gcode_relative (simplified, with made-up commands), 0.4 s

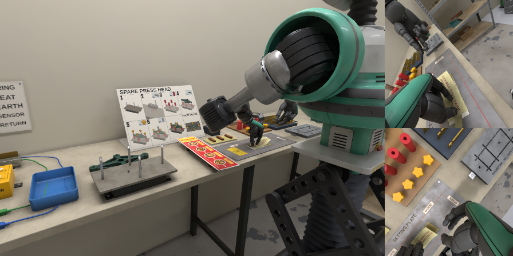R 412 -295 117, 0 76 -65, 1 -65 -76, 14, tips 15 32 124, 24 61 125, 6 61 126, -10 40 66, -21 40 59. L 414 -140 22, 1 -4 -100, 0 100 -4, 6, tips 15 -30 126, 16 -59 126, 6 -44 74, -10 -40 66, -21 -39 60. Base. Camera -266 705 424, 78 -54 -31, -56 -83 3

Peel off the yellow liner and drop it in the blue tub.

T1 G91 G1 X0.0 Y0.0 Z0.0 A0.0 B0.0 C0.0 S14.1
T2 G91 G1 X-0.5 Y-16.2 Z0.6 A0.0 B0.0 C0.0 S0.4
T2 M100 (thumb) 0.2 -3.0 -2.1
